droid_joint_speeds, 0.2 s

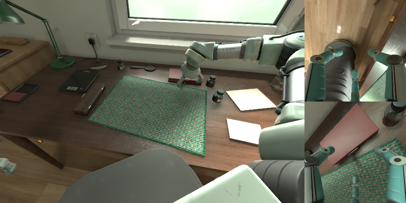R joints 112 59 -124 101 -135 78 39, 573 -443 820, 42 -27 -86, -87 14 -47, 107, tips 0 -64 147, 52 30 147, -52 30 147. L joints 93 68 -72 132 -122 129 33, 346 308 895, 2 -1 -100, 97 23 2, 71, tips 0 44 147, 37 -22 147, -37 -22 147. Torso joints 214. Base. Head -23 46. Camera 99 -31 1251, 64 -27 -72, -39 -92 0

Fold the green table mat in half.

[0.06, -0.26, -0.06, -0.23, 0.39, -0.01, -1.01, 0.38, 0.000, 0.026, 0.001, -0.028, -0.020, 0.000, 0.028, -0.020, 0.000, -0.19, -0.81, 0.19, 0.02, -0.16, 0.05, 1.40, 0.50, 0.000, 0.000, 0.000, 0.000, 0.000, 0.000, 0.000, 0.000, 0.000, 0.000, 0.000, 0.000, 0.00, 0.00, 0.00]
